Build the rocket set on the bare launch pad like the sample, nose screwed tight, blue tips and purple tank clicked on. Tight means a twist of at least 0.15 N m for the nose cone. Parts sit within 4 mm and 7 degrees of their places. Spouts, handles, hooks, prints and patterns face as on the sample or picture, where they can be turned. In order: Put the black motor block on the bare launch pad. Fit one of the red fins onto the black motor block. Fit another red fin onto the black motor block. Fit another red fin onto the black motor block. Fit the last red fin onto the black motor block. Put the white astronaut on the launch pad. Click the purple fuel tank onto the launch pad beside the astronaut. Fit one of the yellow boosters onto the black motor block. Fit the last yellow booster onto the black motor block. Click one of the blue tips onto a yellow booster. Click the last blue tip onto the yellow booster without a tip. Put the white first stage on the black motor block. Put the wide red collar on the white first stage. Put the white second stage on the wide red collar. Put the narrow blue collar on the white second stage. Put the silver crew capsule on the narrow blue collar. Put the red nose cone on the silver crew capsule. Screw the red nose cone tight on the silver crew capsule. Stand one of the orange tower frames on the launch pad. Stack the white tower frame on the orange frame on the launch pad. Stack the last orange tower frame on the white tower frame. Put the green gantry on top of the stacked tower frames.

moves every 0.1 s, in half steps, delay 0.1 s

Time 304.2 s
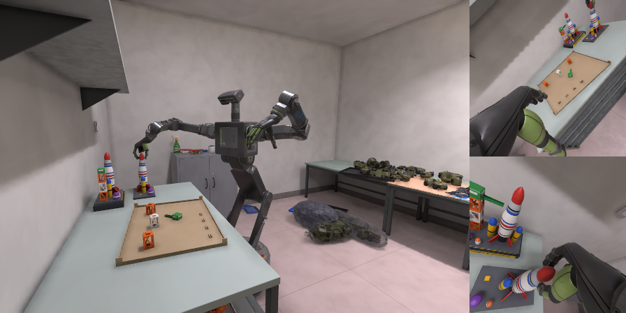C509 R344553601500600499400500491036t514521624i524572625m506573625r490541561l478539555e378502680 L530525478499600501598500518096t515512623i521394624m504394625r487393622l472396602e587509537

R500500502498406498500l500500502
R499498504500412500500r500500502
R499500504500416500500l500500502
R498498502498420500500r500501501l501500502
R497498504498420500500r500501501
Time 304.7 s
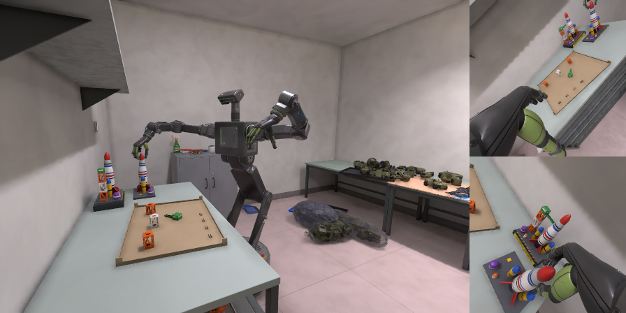C509 R344553601500600500444500417036t514521624i524572625m506572625r490539565l478539558e380506694 L530525478500600501598500518096t515512623i521394624m504394625r487393622l472396602e588509537

R499498504500420500500
R500498500500418500500
R502500500500412500500
R502500502500404500500
R502498502500412500500
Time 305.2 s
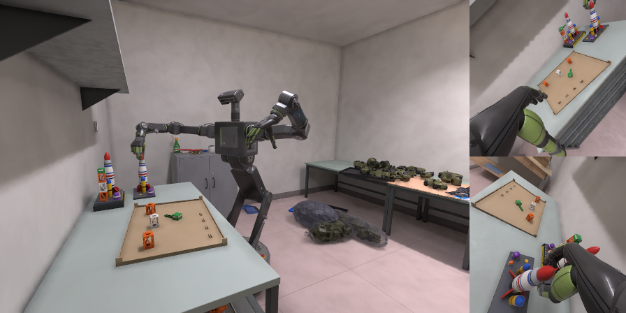C509 R343553601500600500518500402036t514521624i524572625m506572625r490540566l479539560e378510685 L530525478500600501598500518096t515512623i521394624m504394625r487393622l472396602e588509537

R502498500500428500500
R502498502500454500500
hold
hold
R499498504500500502500
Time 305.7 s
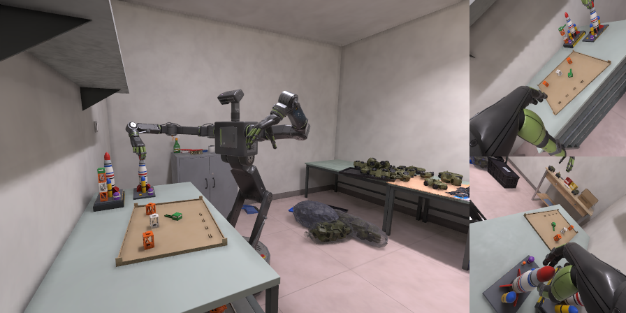C509 R343553600500600499567499426036t514521624i524572625m506572625r490540566l479539560e376511668 L530525478500600501598500518096t515512623i521394624m504394625r487393622l472396602e588509538

R500498502
Rt501502500i500498500m500498500
Rt501505500i500495500m500495500
R502498500500502500500
R502498500500520500500t500504500i500495500m500495500
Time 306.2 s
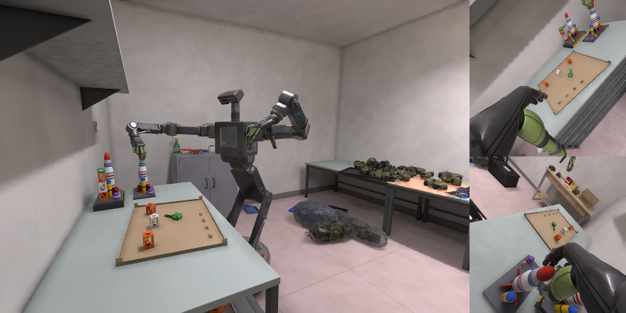C509 R343553601500600499567500426031t515523624i524570625m506570625r490540566l479539560e376511668 L530525478500600501598500518096t515512623i521394624m504394625r487393622l472396602e588509537

R502498502500544500500t500504500i500495500m500495500
R501498504500568500500t500499500i500495500m500495500
R501498504500588500500t501501500i500499500m500499500
R501500504498592500500t501507499i499498499m500498499r500500499l500500499
R501500504498588502500t502513497i499496498m500496498r500500497l500500497e514490562
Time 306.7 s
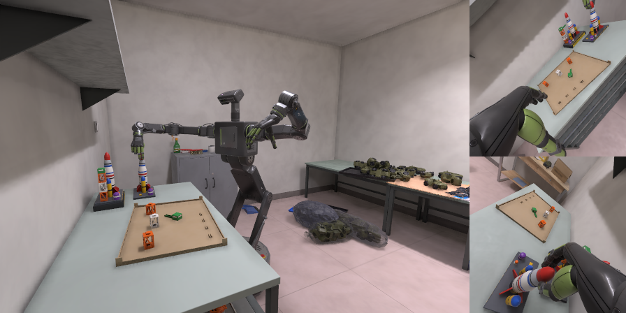C509 R343553600500600500524500403025t514524625i524565626m506565626r490540566l479539560e377511683 L530525478500600501598500518096t515512623i521394624m504394625r487393622l472396602e588509538

R500498502500582500500t502515496i499494498m500494497
R500498502498580500500m500493497r500500497l501500497
R502498502498580500500t502512497r500500497
R502498500500584500500r500500497l501501498
R502498500500586500500r500500497l500500498e495480474
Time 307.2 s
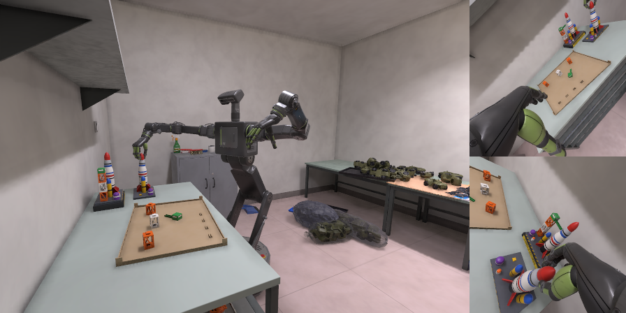C509 R344553601500600499441499419023t515527624i524565625m507565625r490540562l479539556e380509693 L530525478500600501598500518096t515512623i521394624m504394625r487393622l472396602e587509537

R502498500500590500500
R502498500500596500500r500501497l500500498
R502498500500598500500
R502498500500600500500
R500498500500602498500r499501498l500501499e496484401
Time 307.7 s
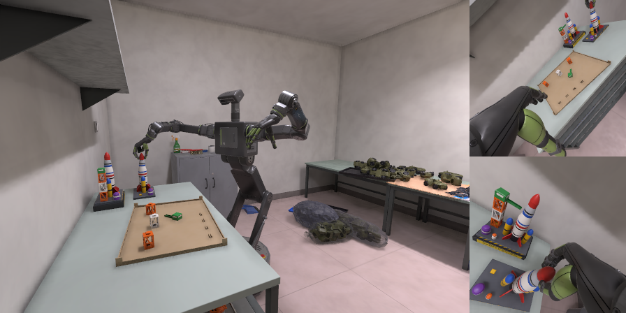C509 R344553601500600498401499484023t514527624i524565625m507565625r491541558l479540553e378505682 L530525478500600501598500518096t515512623i521394624m504394625r487393622l472396602e587509537

R500498500500600498500
R502498500502592500500
R502498500502576498500r500502499l500501499e510492422
R502498500500552498500e511480445
R502498500500524500500
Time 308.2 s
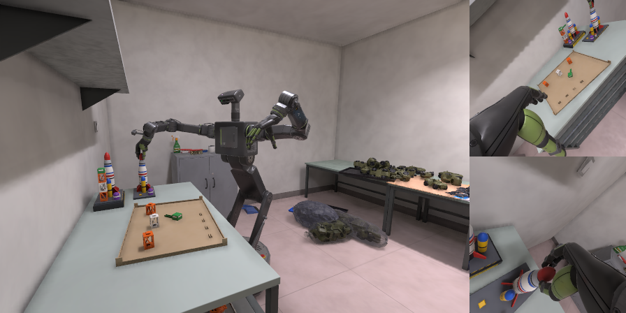C509 R344554600499600499424500565023t514527624i524565625m507565625r490542556l478541551e378502659 L530525478500600501598500518096t515512623i521394624m504394625r487393622l472396602e588509537

hold
hold
hold
Rt502506499i499497500m500496499
R500498502500494498500t501500500i500500501m500499500e502488500
R500498502500474498500t500498500i500502500m500502500e501482516
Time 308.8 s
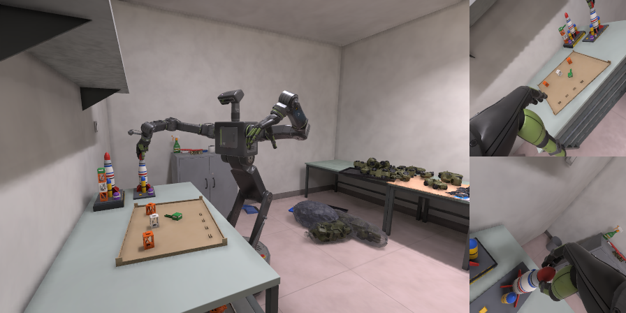C509 R344554600499600499431500573023t513527624i524565625m507566625r490543556l478542551e379501657 L530525478500600501598500518096t515512623i521394624m504394625r487393622l472396602e588509537

R500498502500450498500t500496500i500504499m500504500
R501498504500424498500t500495500i500506499m500506499r500499502l500499501
R501498504500408498500t501497500r500496503l501497503
R501498506500402498500m500502500r500499505l501498505
R499498504498402500500t501500500r500499504l500499503
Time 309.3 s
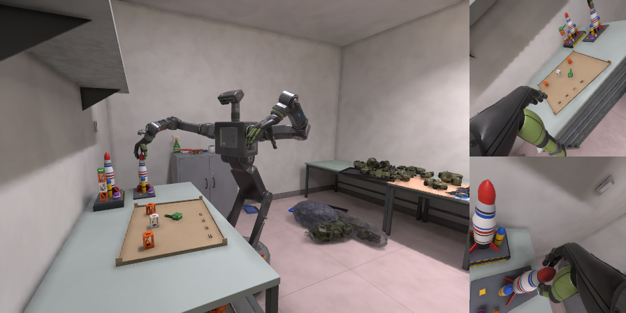C509 R344553600500600499401500517035t514521624i524571625m507572625r490540558l479539553e378500675 L530525478500600501598500518096t515512623i521394624m504394625r487393622l472396602e588509537

R499500504498402500500r500501505l500500502
R499500504500402500500l500501503e510518571
R500500502500406500500r500500503
R500498502498412498500l500500502
R499498504498416498500r500499501
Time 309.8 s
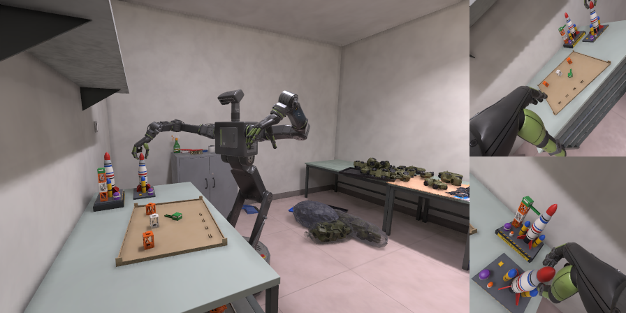C509 R344553601500600500427500432035t515521624i524572625m507572625r490541565l478540558e380505693 L530525478500600501598500518096t515512623i521394624m504394625r487393622l472396602e587509537

R497500504498420500500r500499501l501500501
R497498504500420500500l501500501
R500498502500420500500r500500501
R500498500500418500500
R500498500500412500500
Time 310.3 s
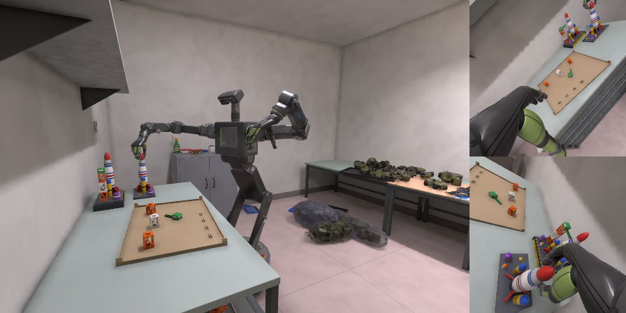C509 R343553601500600500487500401035t515521624i524572625m507572625r490540566l479539559e379508691 L530525478500600501598500518096t515512623i521394624m504394625r487393622l472396602e587509537

R502498502500404500500
R502498502498412500500
R502498500498430500500
R502498502500458500500
hold
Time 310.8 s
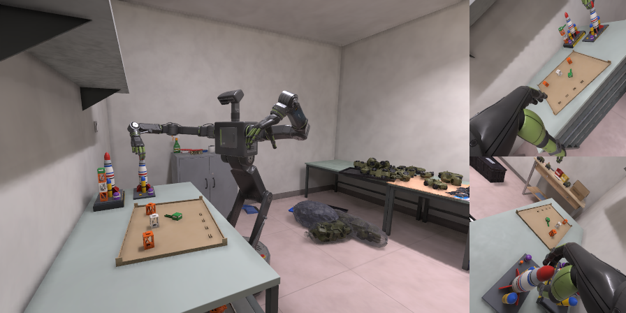C509 R343553600500600499565499424035t515521624i524572625m507572625r490540566l479539559e376511669 L530525478500600501598500518096t515512623i521394624m504394625r487393622l472396602e588509537

R501498504
R501498504500500502500
hold
hold
hold
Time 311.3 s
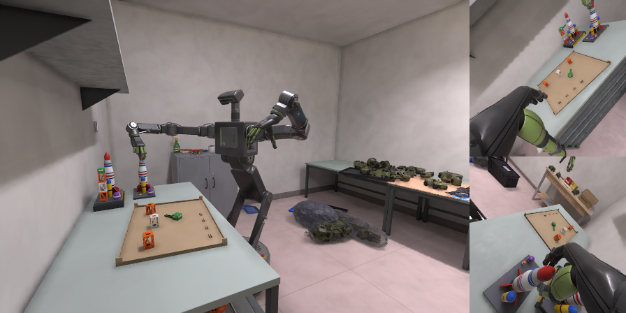C509 R343553601500600499567499426035t515521624i524572625m507572625r490540566l479539559e376511669 L530525478500600501598500518096t515512623i521394624m504394625r487393622l472396602e588509537

hold
R502498500t500505500i499496500m500495500
R502498500500506500500
R502500500500526500500t500505500m500495500
R502500502500550500500t500504500i500497500m500495500
R503498505500574500500t501499500i500497500m500495500
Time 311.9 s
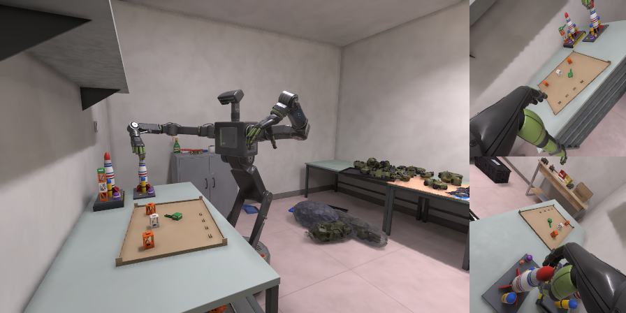C509 R343553600500600500556500417027t514525624i523568625m507566625r490540566l479539559e376511671 L530525478500600501598500518096t515512623i521394624m504394625r487393622l472396602e588509537

R503498505500590500500t501499500i500497501m500495500
R503498505498592500500t502505499i500501500m499498499e513488574
R501498504498588500500t501510498i500499499m499496498r500500498l500500499
R500498502498582500500t501515497i499496499m499493497r500500497l500500497
R500498500500580500500t501513497i499495499m500492497r500500497
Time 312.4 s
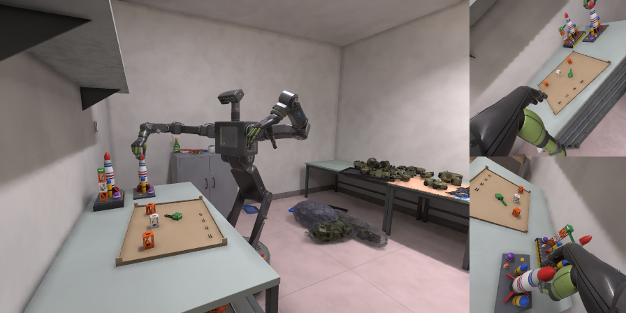C509 R344553601500600499471499404024t515527624i523566625m506566626r490540564l479539558e379509693 L530525478500600501598500518096t515512623i521394624m504394625r487393622l472396602e588509538

R502498500500580500500m500492497r500500497l501500497
R502498500500584500500r500500497
R502498500500586500500r500500497l501501498e495484474
R502498500500592500500r500500497l500500498
R502498500500596500500
